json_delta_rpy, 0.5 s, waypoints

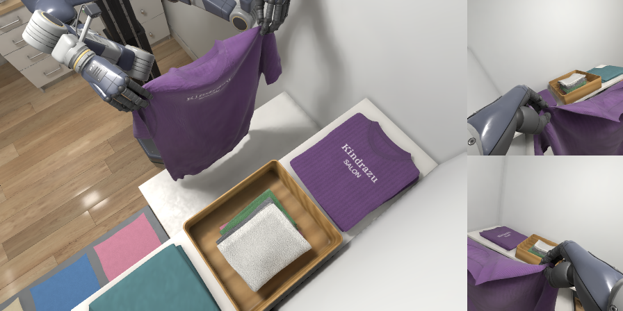R 565 -132 681, 28 40 -87, 94 8 34, 0, tips 13 56 117, 23 58 126, 3 60 127, -13 51 122, -28 52 109. L 564 243 682, 29 -40 -87, -93 8 -35, 0, tips 17 -47 121, 21 -59 126, 4 -55 124, -12 -52 122, -28 -54 110. Base. Camera 1025 -182 1286, -30 21 -93, 58 81 0

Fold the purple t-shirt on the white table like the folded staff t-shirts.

{"right": {"position": {"x": -2.0, "y": 0.1, "z": 1.2}, "rotation": {"roll": 0.0, "pitch": -0.1, "yaw": 0.0}, "thumb": {"thumb_x": 6.4, "thumb_y": 19.4, "thumb_z": -13.2}, "index": {"index_x": -3.8, "index_y": -24.4, "index_z": -11.5}, "middle": {"middle_x": 1.4, "middle_y": -13.5, "middle_z": -6.7}, "ring": {"ring_x": 0.0, "ring_y": -0.1, "ring_z": 0.0}}, "left": {"position": {"x": -2.1, "y": 0.2, "z": 1.2}, "rotation": {"roll": 0.0, "pitch": -0.1, "yaw": 0.0}, "thumb": {"thumb_x": 1.4, "thumb_y": -14.5, "thumb_z": -7.0}, "index": {"index_x": -1.1, "index_y": 15.6, "index_z": -6.3}, "middle": {"middle_x": 0.3, "middle_y": 3.6, "middle_z": -1.8}, "ring": {"ring_x": 0.0, "ring_y": -0.8, "ring_z": 0.0}}, "base": {"forward": -0.2, "left": 0.0, "turn_left": 0.0}}
